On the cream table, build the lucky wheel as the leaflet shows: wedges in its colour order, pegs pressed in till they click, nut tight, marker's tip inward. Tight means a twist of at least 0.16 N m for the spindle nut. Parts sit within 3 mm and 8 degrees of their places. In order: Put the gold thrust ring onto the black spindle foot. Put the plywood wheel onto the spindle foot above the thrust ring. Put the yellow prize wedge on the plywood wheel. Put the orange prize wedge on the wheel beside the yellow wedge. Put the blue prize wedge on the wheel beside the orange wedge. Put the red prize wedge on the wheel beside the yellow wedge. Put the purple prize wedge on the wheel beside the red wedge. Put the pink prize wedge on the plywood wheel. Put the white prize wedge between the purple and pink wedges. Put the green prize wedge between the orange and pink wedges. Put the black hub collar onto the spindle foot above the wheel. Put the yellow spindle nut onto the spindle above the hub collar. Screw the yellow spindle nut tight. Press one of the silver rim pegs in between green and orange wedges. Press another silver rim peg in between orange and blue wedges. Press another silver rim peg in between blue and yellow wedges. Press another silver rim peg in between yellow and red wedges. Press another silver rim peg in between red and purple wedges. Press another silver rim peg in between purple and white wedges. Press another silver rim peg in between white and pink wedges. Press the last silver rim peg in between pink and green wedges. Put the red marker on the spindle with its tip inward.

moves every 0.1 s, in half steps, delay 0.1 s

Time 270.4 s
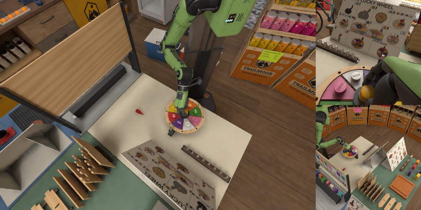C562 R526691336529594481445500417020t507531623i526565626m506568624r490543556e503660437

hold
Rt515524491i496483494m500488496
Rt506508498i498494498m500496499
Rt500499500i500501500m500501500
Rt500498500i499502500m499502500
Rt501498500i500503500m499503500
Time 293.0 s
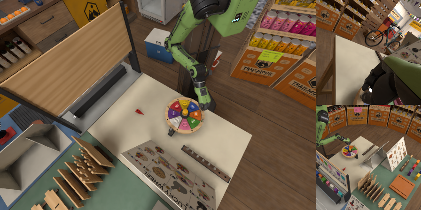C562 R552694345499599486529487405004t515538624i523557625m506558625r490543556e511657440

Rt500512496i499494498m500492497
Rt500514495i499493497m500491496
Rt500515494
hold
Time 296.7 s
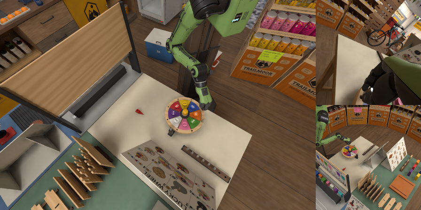C562 R553693345496599488533490406003t515538624i523556625m505558625r490543556e513658439

hold
Rm501492496
R502498501500500500500
hold
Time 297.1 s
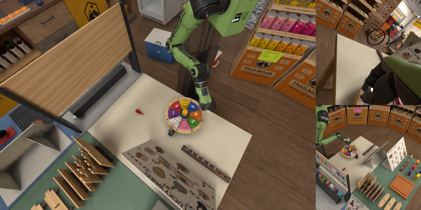C562 R553693345496599489531490405004t515538624i523556625m506558625r490543556e513658438

hold
R502502501502500501500
R504504502504500502500
R504506500504500502500
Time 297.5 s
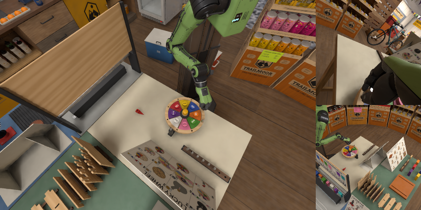C562 R553693346496599489531491405004t515538624i523556625m507558625r490543556e514659438

R501508498
R496506498
R494502499500502500500
R494502499
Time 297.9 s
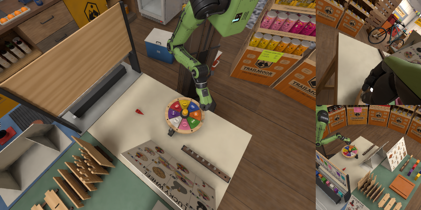C562 R553695345496599491531492405004t515538624i523556625m507558625r490543556e515659438

R496502498
R500502500
R505502503500498500500
hold
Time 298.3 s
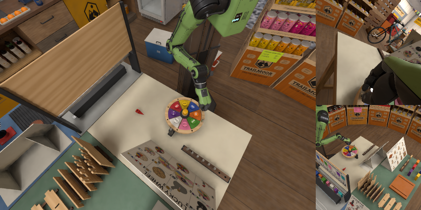C562 R552695345496599491530492405004t515538624i523556625m507558625r490543556e514659438

R502502501
Rt500512496i500496499m499491496
Rt500513495i500496498m499490495
Rt501515495i499495498
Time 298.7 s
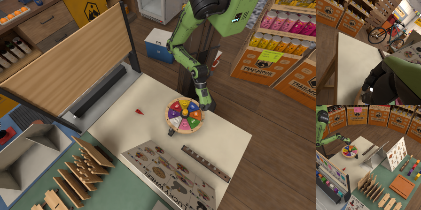C562 R553695346496599490531492405004t515538624i523556625m506558625r490543556e514659438

hold
hold
R502496501
R502492501t500512496i499496499
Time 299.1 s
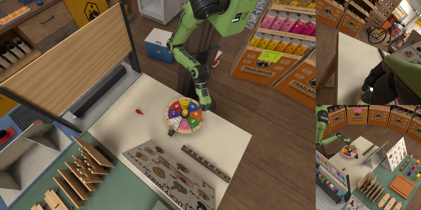C562 R553695346496599491531492405003t515538624i523555624m506558625r490543556e514659438

R501490498t500509497i500498499m499492496
R501490498
R500492500
Ri499497499
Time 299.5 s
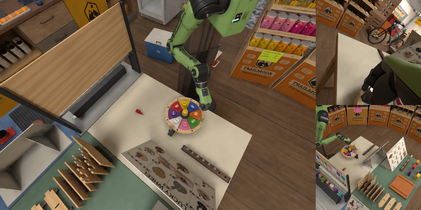C562 R553693345496599491531492405003t515538624i524556624m505558624r490543556e514659438

hold
hold
R500500500503504499500
R500500500504508495500
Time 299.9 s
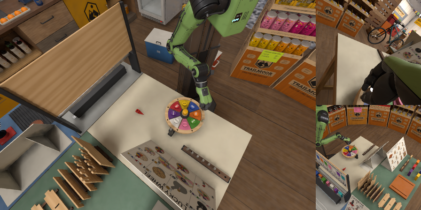C562 R553693346496600491530493405003t515538624i524556624m505558624r490543556e514659437

R498500499503508495500
R497500501502506496500
R499500502501504498500
R500500500501502498500
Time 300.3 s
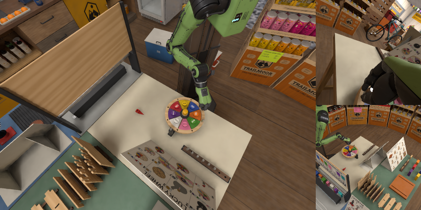C562 R553693346498600493526494404003t515538624i524556624m505558624r490543556e514659437

hold
R500500500
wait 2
R501500498503502499500
hold
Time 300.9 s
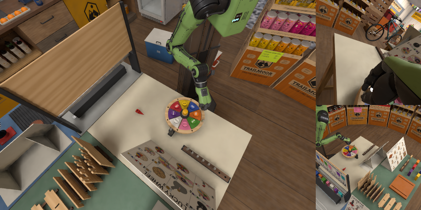C562 R553693346499600493525494403003t515538624i524556624m505558624r490543556e514659437

hold
Rt498509497m501493497
hold
hold
